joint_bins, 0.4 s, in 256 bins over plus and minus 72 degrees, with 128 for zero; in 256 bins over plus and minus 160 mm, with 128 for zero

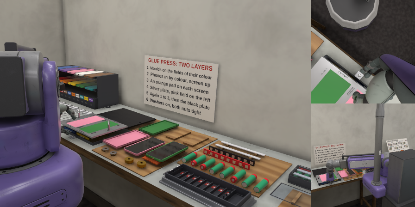R joints -58 83 42 -15 -75 -119, 421 426 864, 81 0 -59, -59 0 -81, 46, tips 15 23 122, 23 86 123, 7 82 123, -8 30 73, -18 31 66. Torso joints 633. Base. Camera -128 -519 1237, 71 65 -27, 68 -73 2

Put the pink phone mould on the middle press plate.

137 132 124 139 126 135 200 128 117 128 128 139 126 128 139 128 127 129 131 128 129 130 128 128 128 128
